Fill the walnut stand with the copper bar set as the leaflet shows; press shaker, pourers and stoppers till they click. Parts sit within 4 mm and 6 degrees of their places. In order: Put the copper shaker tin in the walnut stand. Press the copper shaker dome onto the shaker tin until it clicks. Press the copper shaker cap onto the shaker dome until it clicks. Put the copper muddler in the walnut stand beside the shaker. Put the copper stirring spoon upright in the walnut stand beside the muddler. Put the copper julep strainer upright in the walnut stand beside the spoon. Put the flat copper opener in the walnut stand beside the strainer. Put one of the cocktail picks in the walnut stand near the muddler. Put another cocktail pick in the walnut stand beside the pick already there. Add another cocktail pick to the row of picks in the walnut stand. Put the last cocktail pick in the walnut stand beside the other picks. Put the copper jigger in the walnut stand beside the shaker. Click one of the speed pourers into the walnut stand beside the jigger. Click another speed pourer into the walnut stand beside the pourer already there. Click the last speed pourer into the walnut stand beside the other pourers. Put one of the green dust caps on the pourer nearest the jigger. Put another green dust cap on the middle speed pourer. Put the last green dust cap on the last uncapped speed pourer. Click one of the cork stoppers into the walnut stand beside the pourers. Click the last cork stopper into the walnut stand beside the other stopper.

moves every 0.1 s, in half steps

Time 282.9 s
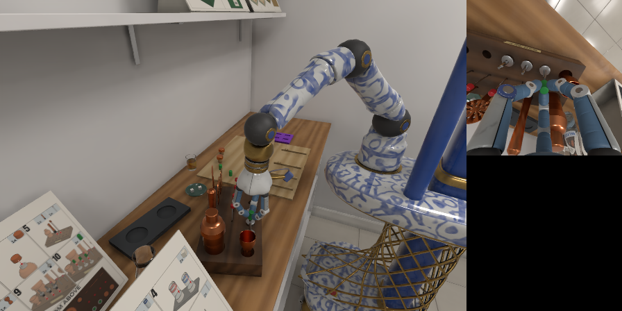C530 R510620378495600502466500406010t500487646i511507646m489505645e575526420

hold
R500498500
hold
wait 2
R500504500500500498500
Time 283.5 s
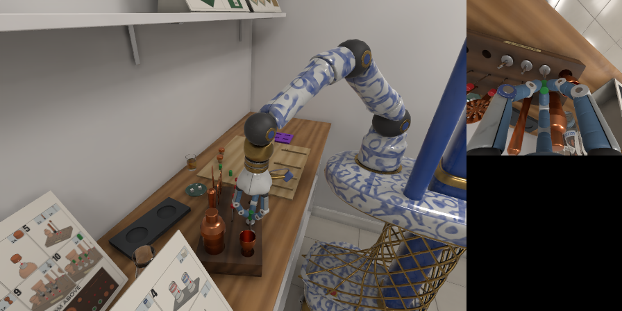C530 R510620378495600502466500406010t500487646i512506646m489506645e575526420

R500508500497500494500
R500512500497500494500
R500514500497500496500
R500514500
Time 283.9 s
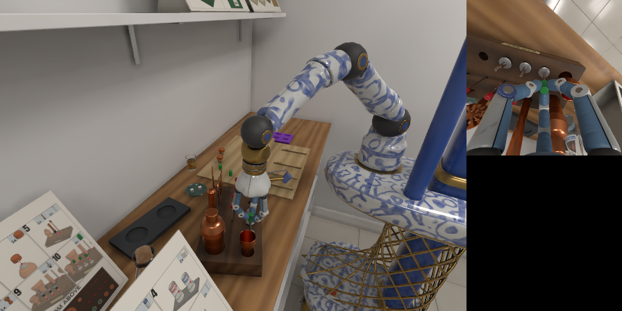C530 R510622378498600500466500406010t500487646i512506646m489506645e573527421

R500514502
R500512502
R500510500t500508496i492495496m508494496
hold
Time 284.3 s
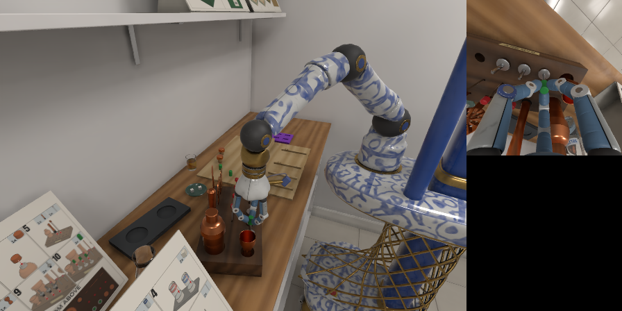C530 R510625378498600500466499406010t500487646i512506646m489506645e572528420

hold
hold
R500504500
R500510500
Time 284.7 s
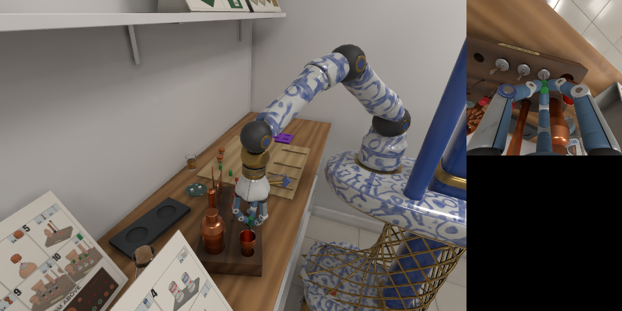C530 R510625378498600500466499406010t500487646i512506646m489506646e572529420

R500516500
R500516500
R500514500
R500512500
